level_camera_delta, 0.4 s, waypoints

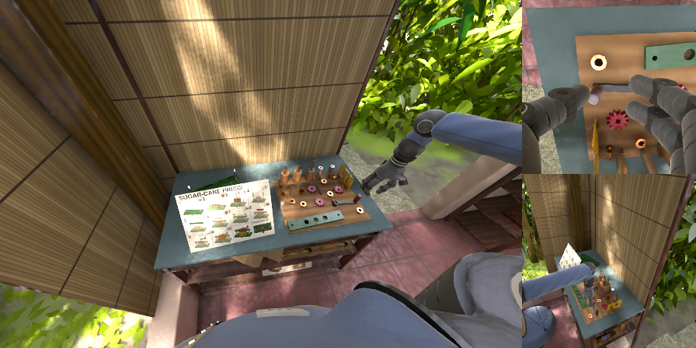R 538 660 524, -7 100 0, -99 -7 -7, 39, tips 0 -31 176, 15 30 178, -15 30 178. Base. Head -13 46. Camera 870, 0 72 70, 100 1 0

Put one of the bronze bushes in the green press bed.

R493494523501491491501t500500500i500501500m500501500 B500500500 E501500
